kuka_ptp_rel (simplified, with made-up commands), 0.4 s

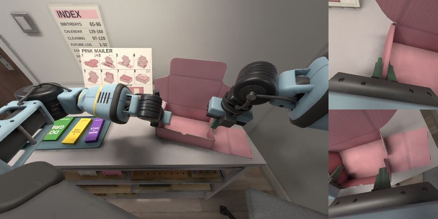R joints 140 27 -102 104 -87 73 -104, 526 -63 109, 23 11 -97, 4 -99 -10, 0. L joints 116 40 -91 119 50 -84 84, 550 157 31, 55 3 -84, 5 -100 -1, 9. Torso joints 340. Base. Camera 214 28 427, 70 24 -67, 33 -95 0

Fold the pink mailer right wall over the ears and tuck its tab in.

R: PTP_REL {A1 -3.68, A2 27.87, A3 0.56, A4 15.79, A5 -11.31, A6 -16.25, A7 -3.23}
R: GRIP(0.2)
L: PTP_REL {A1 -0.01, A2 0.17, A3 0.02, A4 0.08, A5 0.00, A6 0.09, A7 -0.05}
L: GRIP(0.0)
